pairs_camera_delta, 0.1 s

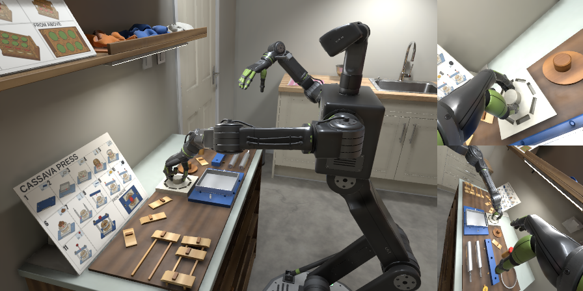R 161 -263 1435, -21 95 24, -75 0 -66, 96, tips 15 -12 123, 21 106 124, 4 106 125, -13 107 122, -28 104 102. L -171 135 1304, -1 92 40, 96 12 -25, 33, tips 15 -22 124, 24 -69 125, 6 -70 125, -10 -40 62, -21 -40 56. Base. Camera 699, 0 -91 -40

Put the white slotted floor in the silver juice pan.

R: position x=+0 y=+0 z=+0 thumb thumb_x=+0 thumb_y=+0 thumb_z=+0 index index_x=+0 index_y=+0 index_z=+0 | L: position x=+0 y=+0 z=+0 grip=-15 thumb thumb_x=+2 thumb_y=-28 thumb_z=-8 index index_x=-2 index_y=+13 index_z=-4 middle middle_x=+0 middle_y=+14 middle_z=-5 ring ring_x=+0 ring_y=+0 ring_z=-3 little little_x=+0 little_y=+0 little_z=-2 | base forward=+0 left=+0 turn_left=+0.0
